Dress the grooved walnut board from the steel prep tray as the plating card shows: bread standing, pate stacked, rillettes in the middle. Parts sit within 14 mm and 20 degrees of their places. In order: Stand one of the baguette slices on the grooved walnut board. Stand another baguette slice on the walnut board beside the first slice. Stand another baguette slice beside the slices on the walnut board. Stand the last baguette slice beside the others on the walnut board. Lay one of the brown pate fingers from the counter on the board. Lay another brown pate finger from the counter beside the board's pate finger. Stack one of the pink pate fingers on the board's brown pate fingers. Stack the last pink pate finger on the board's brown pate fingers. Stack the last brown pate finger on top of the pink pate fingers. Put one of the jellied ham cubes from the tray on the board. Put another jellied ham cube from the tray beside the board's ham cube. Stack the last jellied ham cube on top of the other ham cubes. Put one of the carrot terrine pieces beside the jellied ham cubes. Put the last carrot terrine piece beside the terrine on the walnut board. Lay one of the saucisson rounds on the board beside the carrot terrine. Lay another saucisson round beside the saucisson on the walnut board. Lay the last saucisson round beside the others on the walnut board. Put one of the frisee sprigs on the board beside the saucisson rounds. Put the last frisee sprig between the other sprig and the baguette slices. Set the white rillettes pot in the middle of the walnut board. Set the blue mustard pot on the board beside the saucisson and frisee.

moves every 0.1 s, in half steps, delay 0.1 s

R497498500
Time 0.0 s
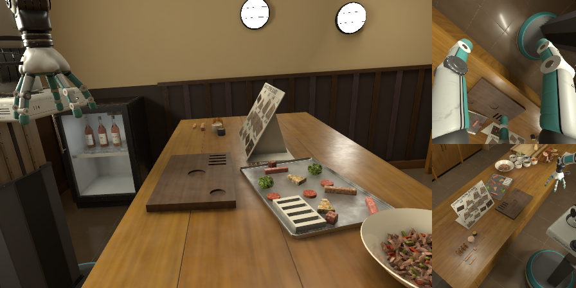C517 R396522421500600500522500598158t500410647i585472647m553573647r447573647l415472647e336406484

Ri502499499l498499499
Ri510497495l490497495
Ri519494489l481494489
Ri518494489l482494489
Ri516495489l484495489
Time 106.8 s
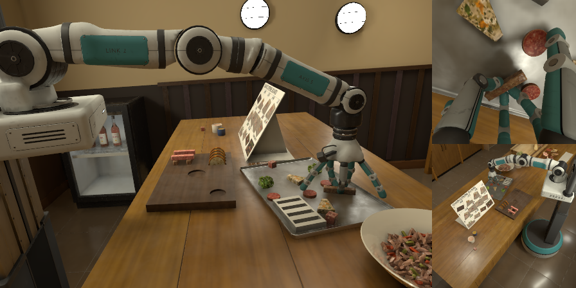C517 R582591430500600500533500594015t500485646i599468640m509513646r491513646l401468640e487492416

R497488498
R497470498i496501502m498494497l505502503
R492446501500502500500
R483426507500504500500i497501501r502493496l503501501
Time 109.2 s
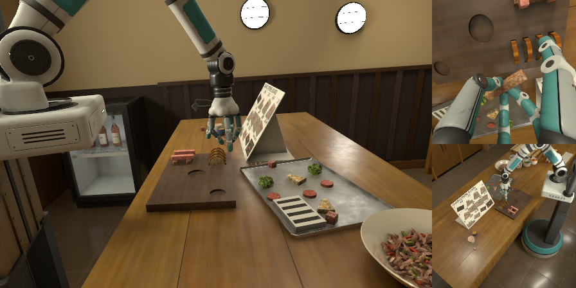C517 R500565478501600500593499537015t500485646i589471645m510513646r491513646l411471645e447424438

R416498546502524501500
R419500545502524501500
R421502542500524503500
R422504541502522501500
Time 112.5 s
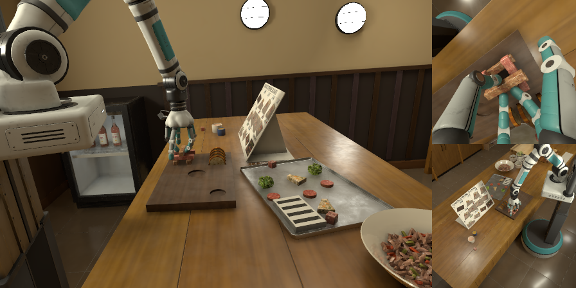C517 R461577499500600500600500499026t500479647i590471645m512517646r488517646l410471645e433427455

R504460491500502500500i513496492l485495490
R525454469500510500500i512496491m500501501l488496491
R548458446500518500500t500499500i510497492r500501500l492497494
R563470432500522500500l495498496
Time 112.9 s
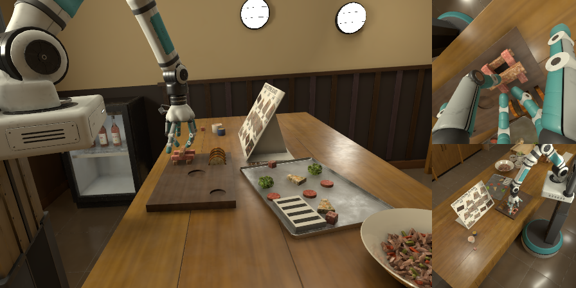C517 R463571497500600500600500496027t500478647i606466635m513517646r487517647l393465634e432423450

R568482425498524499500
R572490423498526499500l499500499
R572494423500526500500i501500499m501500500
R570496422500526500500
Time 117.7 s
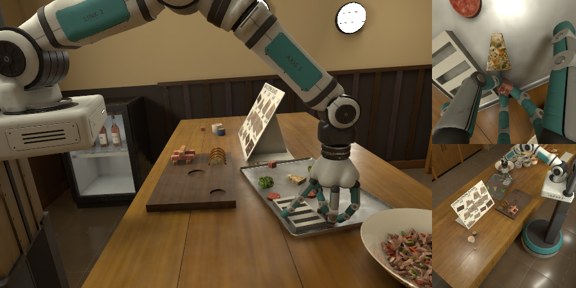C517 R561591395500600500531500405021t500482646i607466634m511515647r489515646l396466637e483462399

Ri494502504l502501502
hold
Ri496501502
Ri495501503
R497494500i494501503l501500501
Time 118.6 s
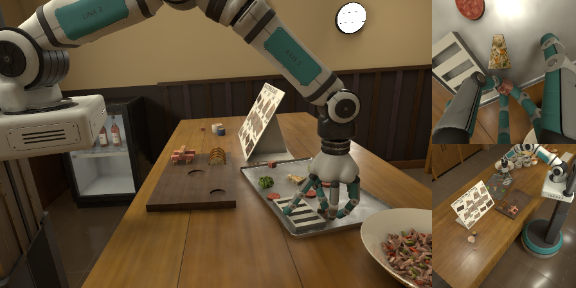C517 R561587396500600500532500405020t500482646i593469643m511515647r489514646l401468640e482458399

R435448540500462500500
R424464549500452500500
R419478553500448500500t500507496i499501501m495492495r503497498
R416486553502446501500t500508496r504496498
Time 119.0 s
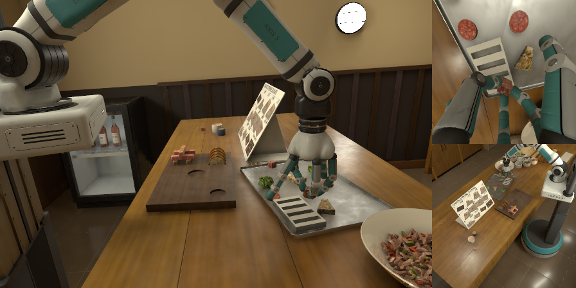C517 R548576404500600500556500417020t500482646i590470644m511515647r489515646l401468641e474443403

R416492553502446501500m494491495
R416494553500446500500
R413496554499446502500t500508496
R413498554500446503500
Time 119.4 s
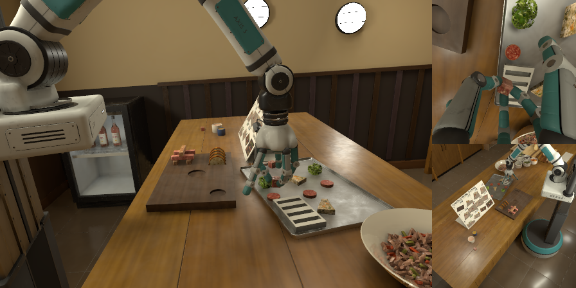C517 R530574416501600500585499447020t500482646i590471645m511515647r490514646l401468641e466432409

R413498554502446501500
R413498554502446501500
R413498554502446501500
R413498554500446500500
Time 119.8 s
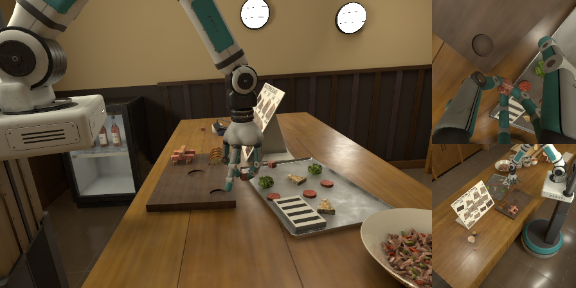C517 R511574428500600500599500487020t500482646i590471645m511515647r490514646l401468641e458425416

R414498552500446500500
R414498552502446501500
R416498553502446501500
R416498553502446501500
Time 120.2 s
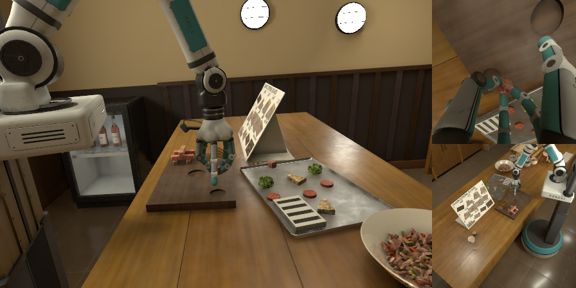C517 R492574440500600500596500528020t500482646i590471645m511515647r490514646l401468641e449420423

R417498551502448501500
R419500548502450501500
R424502544502452501500
R428504542502454501500
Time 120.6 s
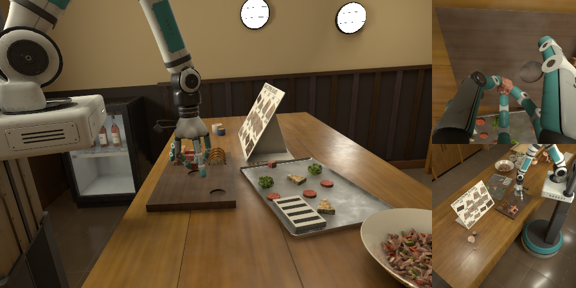C517 R472574453500600500574500567020t500482646i590471645m511515647r490514646l401468641e439417432

R432508540500458500500
R437512537500462500500
R448520532502468501500
R459528523502474501500t500506497m496493496r503497498
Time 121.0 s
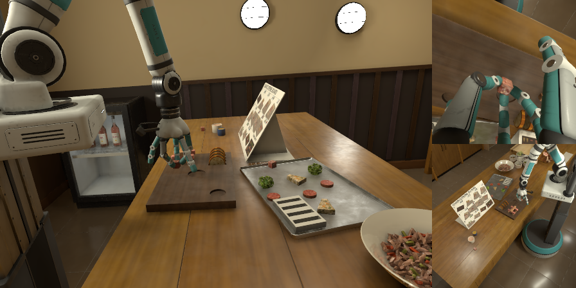C517 R459576462500600500552500585020t500482646i590471645m511515647r490514646l401468641e435417438

R477532511502486501500t500502499m499498499r501499499l499500500
R492530501t500499500m500501500r500501500
R500520497
Rt500499500m500501500r499501500
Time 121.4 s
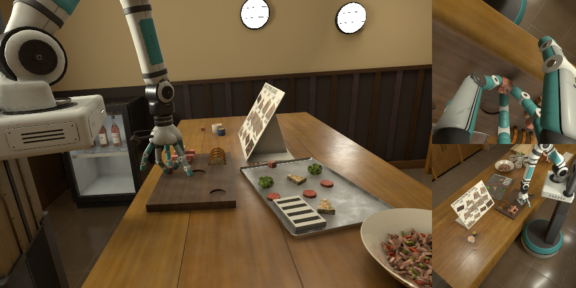C517 R453583465500600500542500591022t500481646i590471645m512515647r489515646l402468641e436422445

R500500497m501501500r499501500l501500501
Rt500497500m502502500r498503500
Rt500496500m502503500r498503500l501500501
R498498499t500497500i509497495m502503499r498503500l495498496
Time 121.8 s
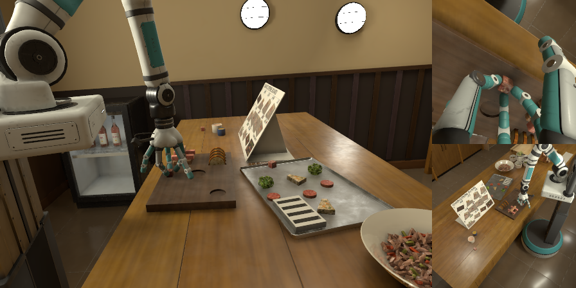C517 R454584465500600501542500591025t500479646i590471645m512517648r488516646l401468641e437423446

Ri513496492l490497493
R500484497i513496492l492498494
R501466498500498500500i512496491
R519450501500492500500i509497493l492497493
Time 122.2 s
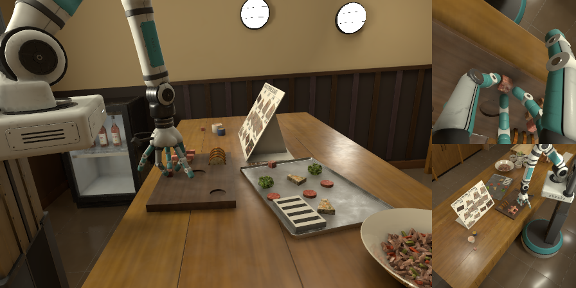C517 R454583465500600501542500591031t500476646i600468639m514520647r486519646l396466637e436422445

R542442503500482500500t500499500i507497494r499501500
R567450509500472500500l493498494
R584464513500466500500t500499500i503499498r499501500
R594478515500464500500t500499500m501501500r499501500
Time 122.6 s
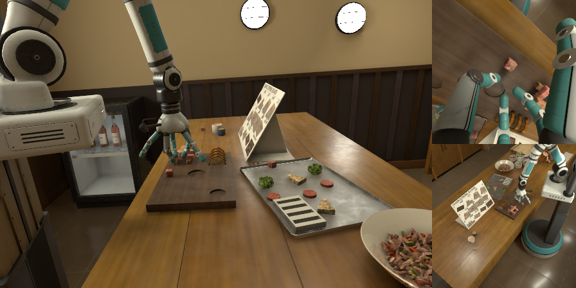C517 R462572467500600501529499596033t500476646i610464631m514520647r486520646l389464631e434416437

R597488515498462499500t500499500i502500498
R597492515498462499500t500498500i501500499m501501500r499501500
R597496515501460498500
R597498515501460498500m501501500r499501500
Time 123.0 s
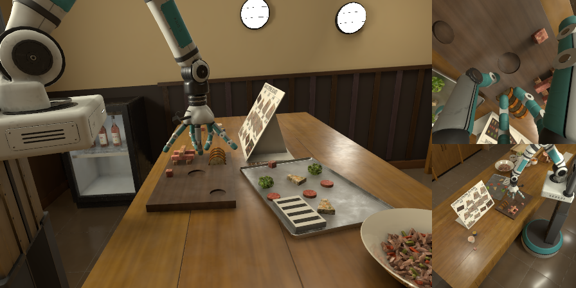C517 R484569471499600500501500600035t500474647i612464630m515521647r485521646l388464630e442420436

R597498515500460497500t500499500r499501500
R597498515500462497500m501501500
R596498514501462498500t500499500r499501500
R594498513500462500500m501501500
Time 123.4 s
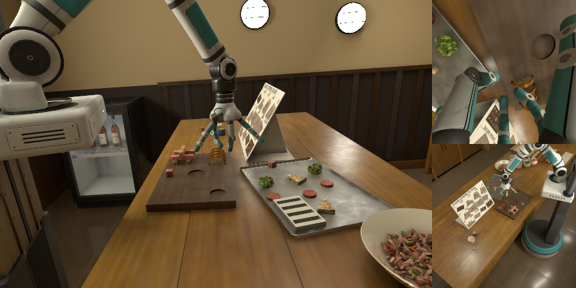C517 R506569474500600500471500596038t500473647i613464629m516522647r484522646l388464630e452428438

R591500513500464497500t500499500r500501500
R586502514500466497500r500501500
R581504513501466498500t500499500m500501500
R576510510501468498500
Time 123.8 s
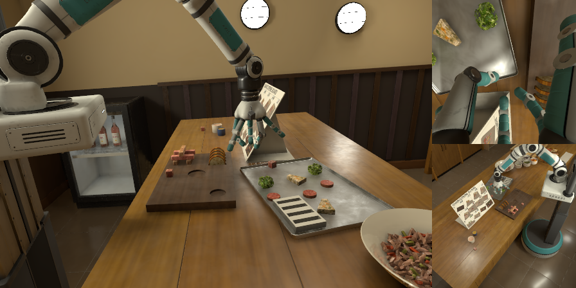C517 R526569478500600500445500584040t500472647i613464629m517522647r484523646l388464630e461438439

R570514508501472498500m500501500
R553518508501478498500
R534522504501486498500
R514516500
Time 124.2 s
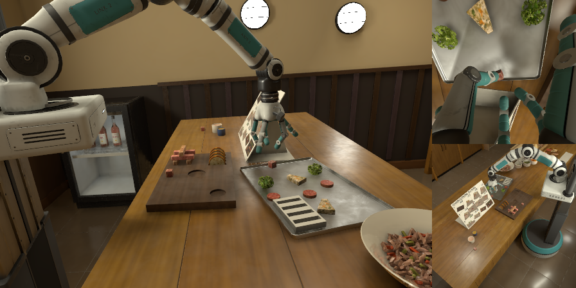C517 R542573481499600500428500570041t500471647i613464629m517523647r483523646l388464630e469450441

hold
hold
hold
hold
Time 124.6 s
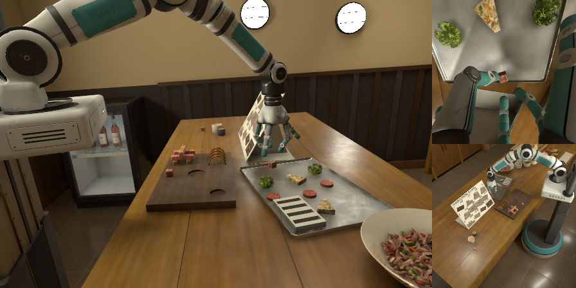C517 R544575481500600500427500568041t500471647i613464629m517523647r483523646l388464630e470453441

hold
R498498496
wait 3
R498516499
R497536498
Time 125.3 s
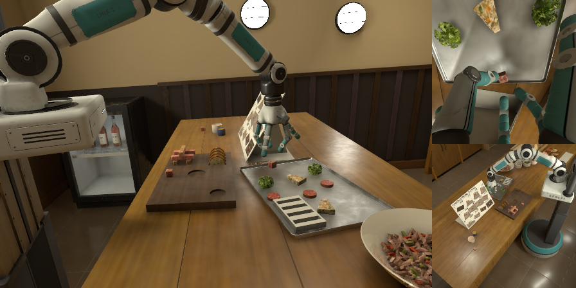C517 R544575481500600500427500568041t500471647i613464629m517523647r483523646l388464630e470453441

R496548502
R497548508
R497542510
R499532509t500502500m499498500r501499500
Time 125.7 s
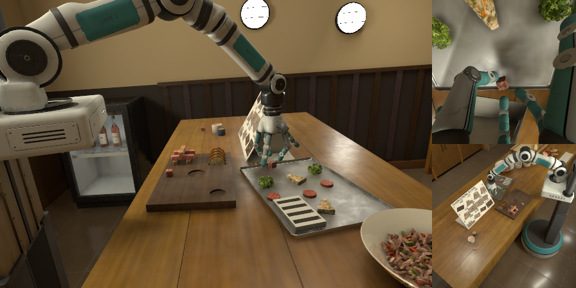C517 R544585482500600500427500568041t500471647i613464629m517523647r483523646l388464630e472459443

R499518504t500505500m497496500r503496500
R498506499t500508500m495493500r505493500
Rt500510500m494491500r506491500
Rt500502499m499498499r501499499
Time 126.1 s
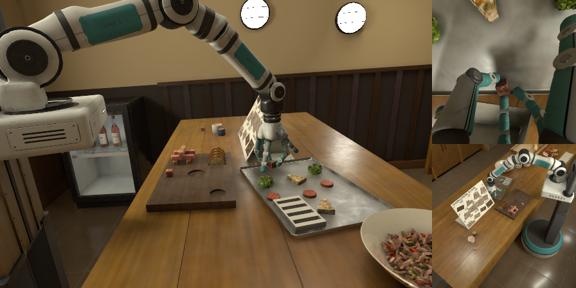C517 R544590484500600500427500568033t500476647i613464629m514520647r486520647l388464630e473463444

Rt500505498i498501503m497496498r503496498l501500501
Rt500501500i500499500m498498500r500499500l499499499
Rt500501500m499500500
Rt500502498i498500501m498498498r502497498l501500500
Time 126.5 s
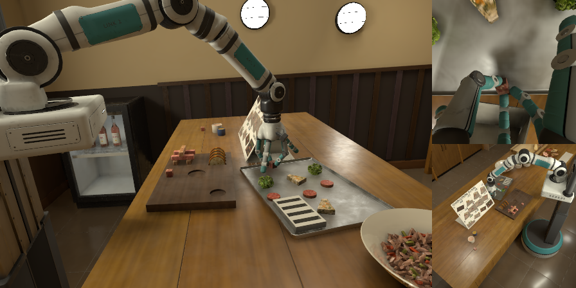C517 R543590484500600500427500568022t500481646i612464630m511515646r488516646l388464630e473463444

R498494499t500506496i494502505m497496497r504495496l504502504
R498478499t500507496m497495497r505494496l506502505
R497458498500502500500t500506497i494503505m497496498r504495497l506502505
R493432495500504500500i494503505l506502505
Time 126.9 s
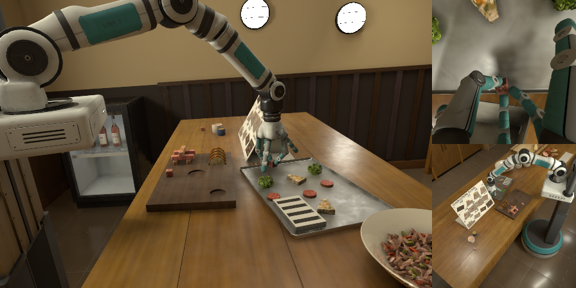C517 R544588484500600500427500568020t500482645i608464633m510514645r489515646l391465632e473462444

R486414495499508502500i494502504l506502505
R463416493499522502500i494502504m497498498l506502504
R437432492500540500500i493502504l506502504
R416450490500552500500i493502504r504495497
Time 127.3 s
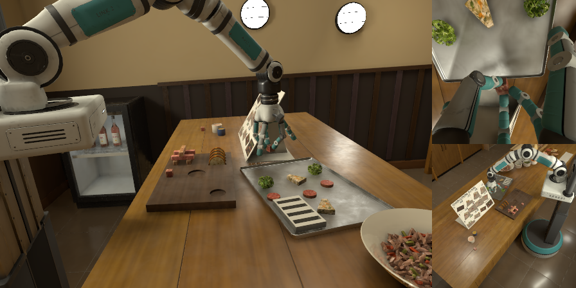C517 R540572483500600500433500575020t500482645i601467638m510514645r489515646l398467638e468449442

R408466489500560500500i494502504l506502503
R404480486499562502500i495502503m497498499
R403488488500562503500i495502503l505502503
R403492488502564501500i495501502l505502503
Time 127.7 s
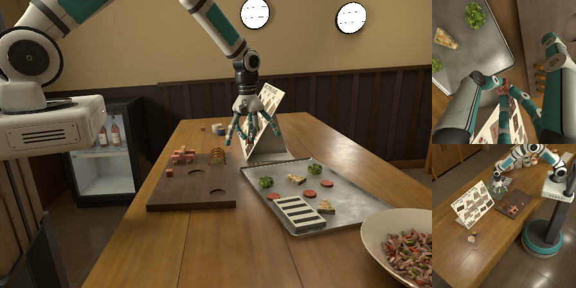C517 R520564481500600500471500596020t500482645i594470643m510514645r489515646l405469642e456433440

R402494487500564500500
R402498487499564502500
R402498487500564503500
R403498488500564503500
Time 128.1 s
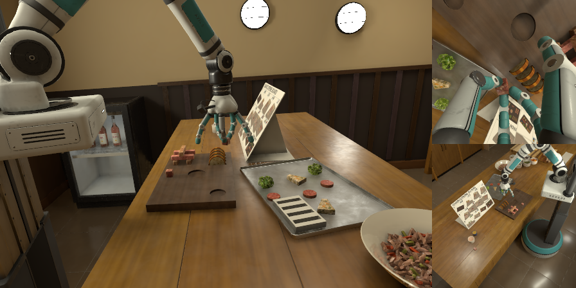C517 R499563479501600500520500598020t500482645i589471645m510514645r489515646l410471645e446423438

R404498486499562502500
R409502487500558500500
R413504488500556500500
R418506488500554503500
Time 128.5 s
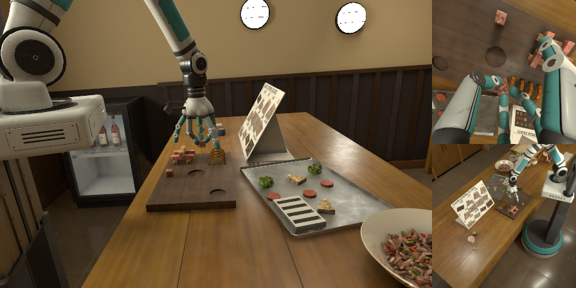C517 R478564477500600500562500578020t500482645i589471645m510514645r489515646l410471645e436417437

R422508489502552501500
R426514490500548500500t500505498r505494496
R434522490500542500500
R451534493502530501500
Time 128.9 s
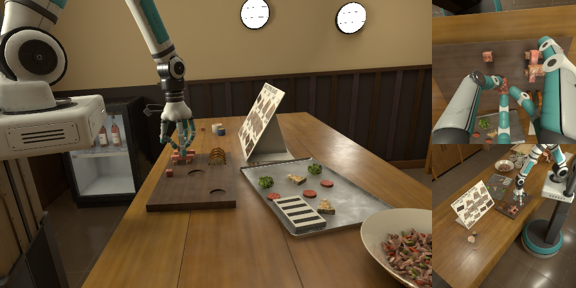C517 R461566475500600500587500548020t500482645i589471645m510514645r489515646l410471645e429414437

R470542494500520503500
R486548495
R497550498t500504498m498499499r504496497
R498544499t500501499m499500499r501499499
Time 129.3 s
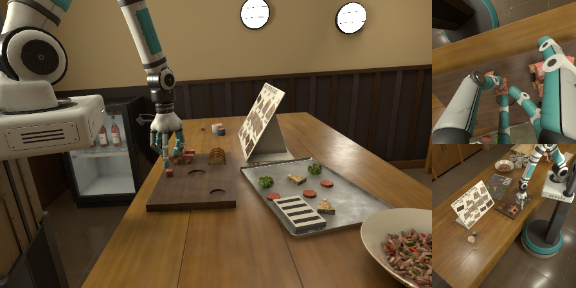C517 R453577474499600499594501533020t500482645i589471645m510514645r489515645l410471645e432420445

R500536497501500498500t500499500m500501500r499500500
R500520497
R500508497t500499500m501501500r500501500
Rt500499500m501501500r500501500
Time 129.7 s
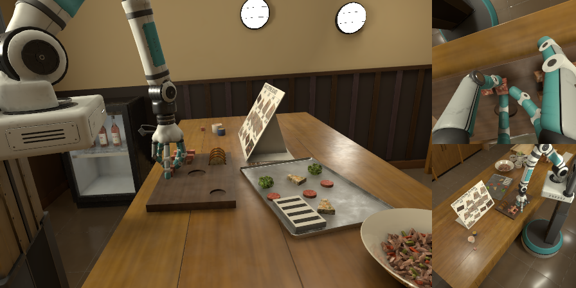C517 R454583474500600500594500533022t500481645i589471645m510515645r488516646l410471645e435424449

Rt500498500i502500499m502502500r499502500l499499499
hold
Rt500498500i510497495m502503500l491497495
R497494498t500498501i515495491m502503501r499501501l485495491
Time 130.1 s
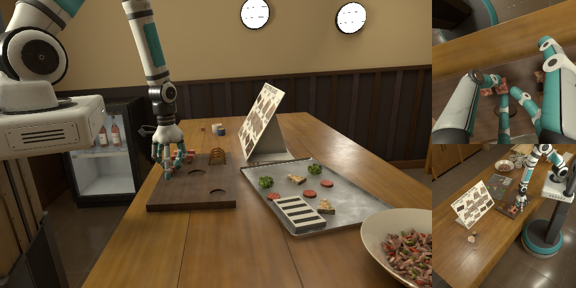C517 R454584474500600500594500533026t500479645i590471644m512516645r487518646l410471645e435424449

R498478499t500498501r499501501l485495490
R502460501t500498501i511496492m501502501r499502500l489496491
R515446520i508497494r499501500l491497493
R529440545t500498500i507498495m501502500r499502500
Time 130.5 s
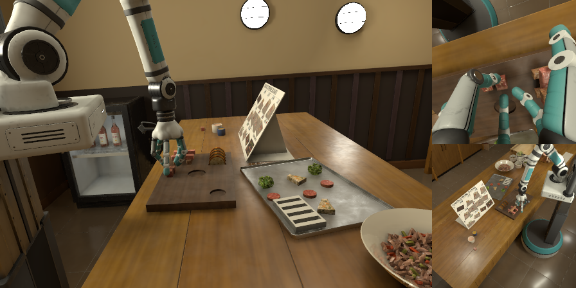C517 R454579474500600500594500533031t500477646i604466636m514519646r486519647l394466635e433421446

R544452566i505499496l496499496
R552470579t500498500m501502500
R556484584i501500499
R556492584i503499497m501501500r499501500
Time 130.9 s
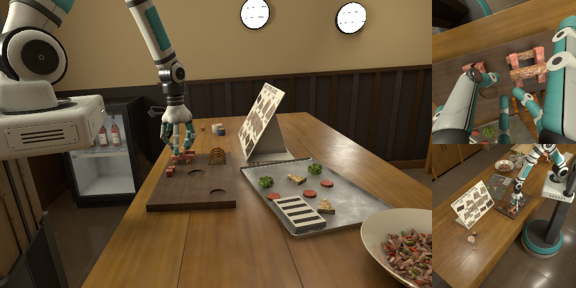C517 R463569488500600500594500533035t500475646i611464631m515521646r485521647l389464630e431420445

R554498583t500499500l499500500
R554500580t500499500m501501500r499501500l500500501
R552504576t500499500r499501500l500500501
R548510571t500499500r499501500
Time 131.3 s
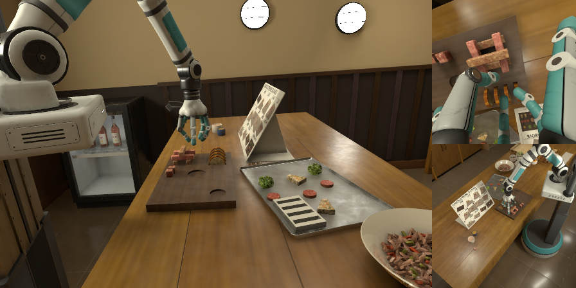C517 R475569507500600499594501533037t500473646i611464631m515522646r484521647l387463629e437428454

R543518564t500499500
R538524557503498500500l499499499
R527528538l498499498
R513528519
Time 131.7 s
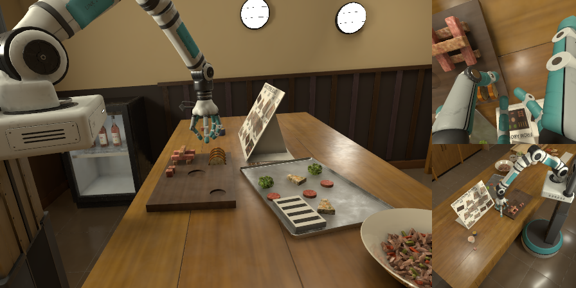C517 R485573522499600500594501534039t500472646i611464631m516522646r484522647l389464631e442440462

R504516505l499500499
R500504500
hold
hold
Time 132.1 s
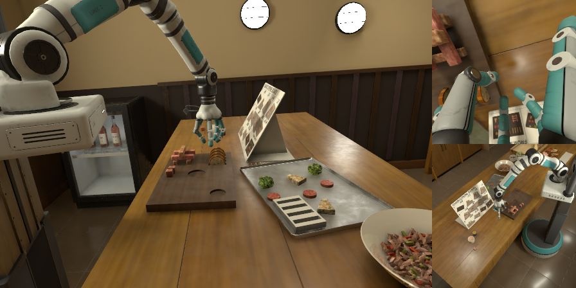C517 R487577525500600500594500534039t500472646i611464630m516522646r484522647l387463629e444444464

B500502500
B501507500
B503515500
B504524500
